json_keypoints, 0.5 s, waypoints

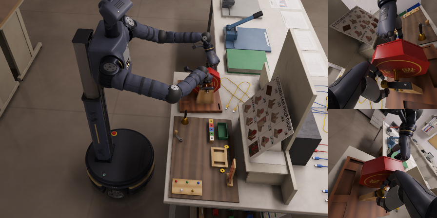R 566 101 177, 0 -1 -100, 34 94 -1, 15, tips 13 26 124, 15 68 125, 6 45 63, -10 41 56, -22 41 51. L 617 254 177, 0 0 -100, -56 83 0, 16, tips 15 -25 124, 16 -67 126, 7 -45 62, -10 -43 56, -22 -42 51. Base. Camera 425 -1412 1535, -4 69 -73, 100 8 2
{"right": {"points": [566.2, 102.3, 296.6, 560.3, 85.0, 176.7, 572.2, 117.7, 176.4], "thumb": [13.2, 26.3, 124.3], "index": [15.0, 67.6, 125.5], "middle": [6.2, 44.6, 62.5], "ring": [-9.9, 41.1, 56.2], "little": [-22.2, 40.9, 51.4]}, "left": {"points": [617.1, 253.9, 297.3, 606.4, 269.1, 177.4, 626.6, 238.9, 177.3], "thumb": [15.1, -24.7, 124.5], "index": [16.0, -66.8, 125.7], "middle": [6.7, -45.1, 62.3], "ring": [-10.0, -43.0, 55.6], "little": [-21.8, -41.7, 50.9]}, "base": [0.0, 0.0, 0.000]}

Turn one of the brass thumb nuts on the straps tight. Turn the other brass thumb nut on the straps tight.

{"right": {"points": [565.6, 100.8, 296.1, 563.4, 83.2, 176.1, 568.5, 118.5, 176.1], "thumb": [14.2, 25.3, 124.3], "index": [15.0, 68.8, 125.5], "middle": [6.2, 43.2, 68.6], "ring": [-9.9, 40.1, 63.9], "little": [-21.6, 39.0, 58.6]}, "left": {"points": [617.2, 254.2, 297.6, 601.0, 262.8, 177.5, 633.9, 245.3, 177.6], "thumb": [15.2, -24.0, 124.6], "index": [15.0, -68.8, 125.7], "middle": [6.7, -44.0, 73.5], "ring": [-10.0, -41.0, 61.6], "little": [-21.5, -39.9, 56.7]}}
